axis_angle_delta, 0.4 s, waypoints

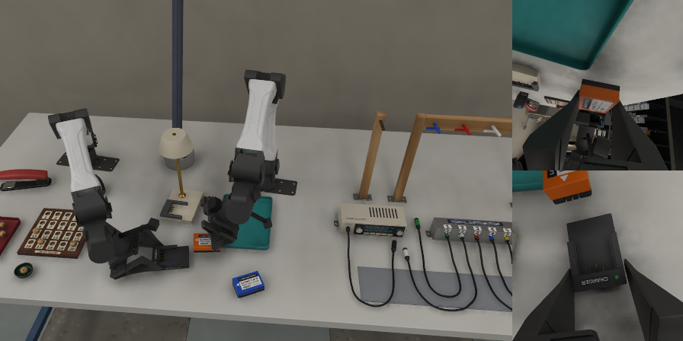R 412 77 21, -16 55 -82, 96 28 0, 71. L 357 216 56, 20 -64 -74, 95 30 -1, 47. Camera 1117 453 975, -75 -13 -65, -18 98 1

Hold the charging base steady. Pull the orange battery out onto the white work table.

right position: -0.1 0.0 -0.2; rotation: -0.45 0.85 -0.27 0.4; gripper: 7.5
left position: 3.5 0.6 0.7; rotation: 0.93 0.36 -0.07 2.6; gripper: 3.7
